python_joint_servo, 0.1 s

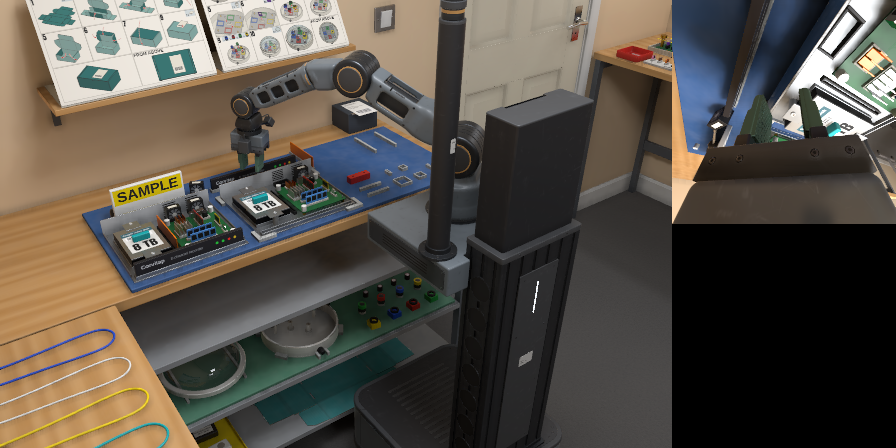R joints -33 53 63 0 62 84, 560 326 957, 4 1 -100, -77 -63 -4, 36. Torso joints 536. Base. Camera -1029 1065 1810, 72 -46 -52, -55 -83 -2
arm.servo_j([-0.581, 0.925, 1.100, -0.008, 1.078, 1.469])
arm.gripper.move(0.036)
torso.move(0.536)
base.move(0.000, 0.000, 0.000)

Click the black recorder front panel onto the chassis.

arm.servo_j([-0.532, 0.925, 1.080, -0.024, 1.075, 1.690])
arm.gripper.move(0.037)
